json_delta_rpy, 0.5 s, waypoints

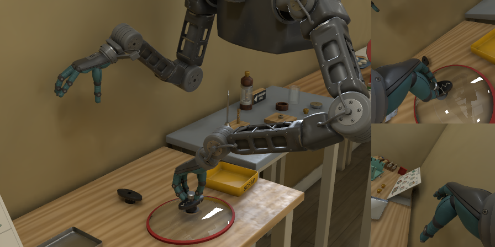R 523 -172 1145, 34 -1 -94, 94 0 34, 96, tips 15 -12 123, 21 106 124, 4 106 125, -13 107 122. L 305 95 883, 0 0 -100, -40 92 1, 18, tips 14 -31 124, 21 -64 125, 4 -63 126, -12 -59 122. Base. Camera 995 1214 1622, -48 -80 -37, -86 52 0

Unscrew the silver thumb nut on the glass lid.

{"right": {"position": {"x": -0.4, "y": -0.2, "z": -0.2}, "rotation": {"roll": -0.1, "pitch": 0.0, "yaw": 0.0}}, "left": {"position": {"x": 0.7, "y": -4.2, "z": 0.9}, "rotation": {"roll": -0.7, "pitch": -0.1, "yaw": 57.4}, "grip": 0.03, "thumb": {"thumb_x": 2.5, "thumb_y": -17.7, "thumb_z": -5.4}, "index": {"index_x": -0.5, "index_y": 10.5, "index_z": -2.8}, "middle": {"middle_x": 0.0, "middle_y": 5.9, "middle_z": -2.3}, "ring": {"ring_x": 0.0, "ring_y": -0.3, "ring_z": 0.0}}, "base": {"forward": -0.1, "left": 0.0, "turn_left": 0.0}}
